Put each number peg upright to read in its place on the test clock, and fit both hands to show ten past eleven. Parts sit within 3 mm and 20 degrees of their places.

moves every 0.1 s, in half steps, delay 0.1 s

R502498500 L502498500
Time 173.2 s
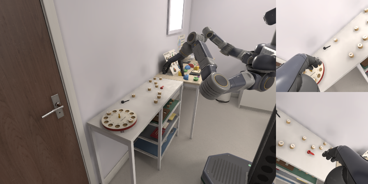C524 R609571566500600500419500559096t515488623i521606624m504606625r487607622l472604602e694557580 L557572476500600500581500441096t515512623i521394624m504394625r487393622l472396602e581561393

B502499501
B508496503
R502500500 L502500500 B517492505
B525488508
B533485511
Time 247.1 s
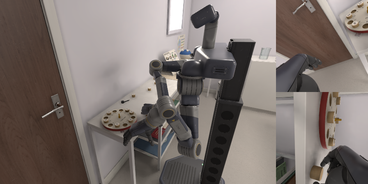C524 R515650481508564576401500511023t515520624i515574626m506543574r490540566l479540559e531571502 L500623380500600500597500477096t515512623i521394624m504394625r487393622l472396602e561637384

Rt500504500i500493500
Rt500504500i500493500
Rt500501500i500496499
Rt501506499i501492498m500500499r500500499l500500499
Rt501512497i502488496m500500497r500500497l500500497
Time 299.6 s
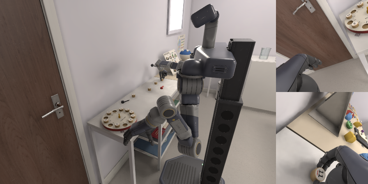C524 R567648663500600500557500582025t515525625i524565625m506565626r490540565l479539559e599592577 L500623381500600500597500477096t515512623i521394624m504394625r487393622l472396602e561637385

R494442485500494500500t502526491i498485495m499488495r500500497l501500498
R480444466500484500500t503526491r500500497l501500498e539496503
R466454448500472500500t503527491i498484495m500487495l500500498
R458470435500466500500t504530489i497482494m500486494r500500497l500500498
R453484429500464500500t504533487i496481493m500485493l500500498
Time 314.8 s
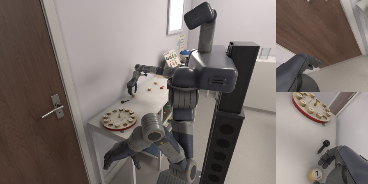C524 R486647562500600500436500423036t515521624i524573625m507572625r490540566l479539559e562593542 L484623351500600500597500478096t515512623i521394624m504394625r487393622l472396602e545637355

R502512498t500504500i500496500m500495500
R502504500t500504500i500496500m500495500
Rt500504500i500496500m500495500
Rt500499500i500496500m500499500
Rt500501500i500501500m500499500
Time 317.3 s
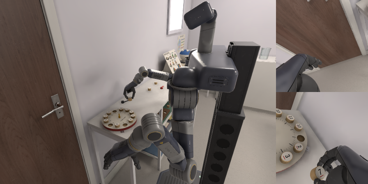C524 R481633513500600500401500512023t515528624i524567625m507565625r490543556l478541551e577607539 L484623351500600500597500478096t515512623i521394624m504394625r487393622l472396602e545637356

R496498436500538500500
R494500436500538500500
R494500436500538500500
R496498434500538500500e427498464
R496498434500540500500e425494459
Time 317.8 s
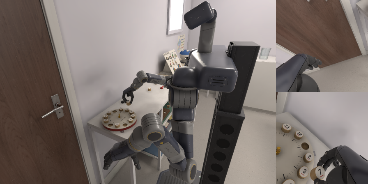C524 R479633496500600500411500546023t515528624i524567625m507565625r490543556l478541551e561609532 L484623351500600500597500478096t515512623i521394624m504394625r487393622l472396602e545637356

R496500436500540500500e426496451
R496500436500538500500e431496444
R496498436500538500500
R494498436500538500500
R494500434500536500500e430452454
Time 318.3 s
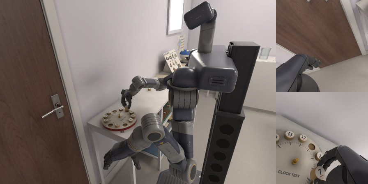C524 R478633478500600500434500575023t515528624i524567625m507565625r490543556l478541551e542608518 L484623351500600500597500478096t515512623i521394624m504394625r487393622l472396602e545637355

R496502434500536500500e420402473
R497500440500538500500e423388465
R497500440498540500500e437408447
R497502438498540500500e449432432
R497510440498536500500e463458426
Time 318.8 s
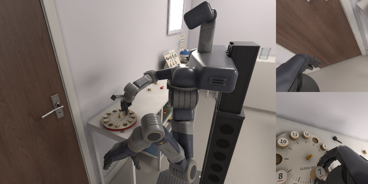C524 R476633460500600501465500594023t515528624i524567625m507565625r490543556l478541551e523587505 L484623351500600500597500478096t515512623i521394624m504394625r487393622l472396602e545637356

R498522446498532500500e477488428
R499534462500524500500e487500443
R502540482500512500500e494498470
R502530496e496498486
R502514500e500498498
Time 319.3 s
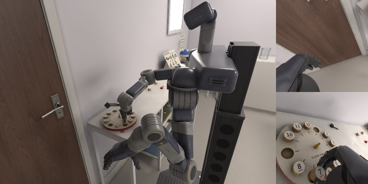C524 R475641450500600501486499599023t515528624i524567625m507565625r490543556l478541551e517582489 L484623351500600500597500478096t515512623i521394624m504394625r487393622l472396602e545637355

R502502502498500500500
R502498502
hold
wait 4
R504500502
R506504501
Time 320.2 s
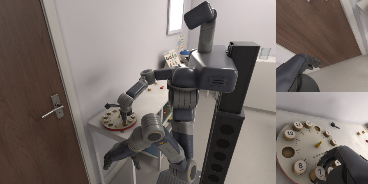C524 R475642450500600500486500599023t515528624i524567625m507565625r490543556l478541551e517582489 L484623351500600500597500478096t515512623i521394624m504394625r487393622l472396602e545637356

R508508499e498494498
R506510499e498490498
R502508500e498490496
R502508502
R502510502
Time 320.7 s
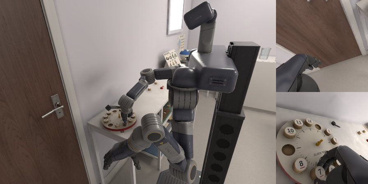C524 R476645450500600500486500599023t515528624i524567625m507565625r490543556l478541551e516581489 L484623351500600500597500478096t515512623i521394624m504394625r487393622l472396602e545637355

R502510502
R502510500
R502510500
R502512500
R504512502
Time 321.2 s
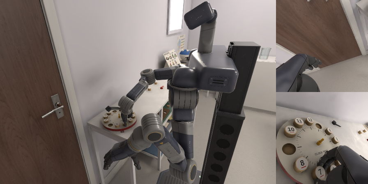C524 R476647450500600500487500599023t515528624i524567625m507565625r490543556l478541551e517582488 L484623351500600500597500478096t515512623i521394624m504394625r487393622l472396602e545637355

R504514502
R504516502
R504518502
R504522500
R504524500t504534486i498485495m499484493
